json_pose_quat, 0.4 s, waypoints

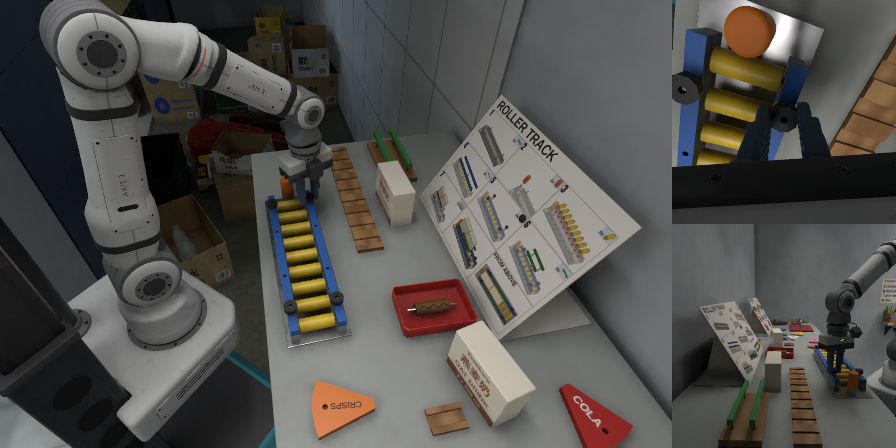R 423 -115 65, 0 0 -100, 94 -34 0, 23. Base. Camera -152 -588 683, 60 41 -69, 56 -83 -1
{"arm": {"position": [0.423, -0.115, 0.065], "rotation": [0.000, -0.819, -0.574, 0.000], "gripper": 0.023}, "base": [0.000, 0.000, 0.000]}

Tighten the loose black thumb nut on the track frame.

{"arm": {"position": [0.424, -0.116, 0.066], "rotation": [0.000, -0.987, -0.160, -0.001], "gripper": 0.017}, "base": [0.000, 0.000, 0.001]}
